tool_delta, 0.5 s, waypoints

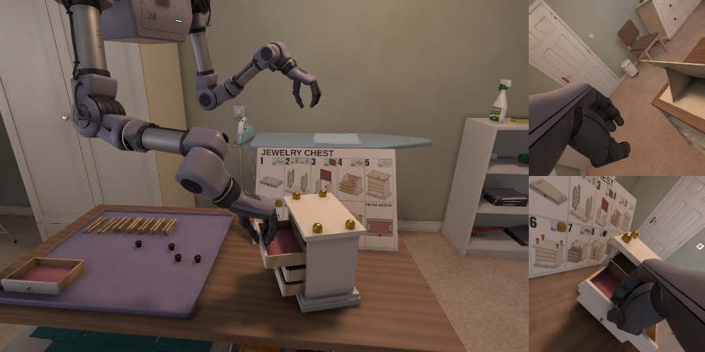R -17 372 600, 11 99 4, 93 -11 36, 0, tips 15 39 123, 21 55 126, 5 53 125, -11 50 122, -29 50 109. L 157 138 1144, 12 99 2, -90 10 41, 25, tips 15 -27 124, 22 -67 125, 5 -66 125, -13 -67 122, -32 -68 110. Base. Camera 1329, -1 35 94, 100 2 0

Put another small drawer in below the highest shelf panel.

R493535506469494499500t502528487i498480491m500493496r500495497l500500500 L500500500500500500501t500500500i500500501m500500500r500500500l500500500 B500500500
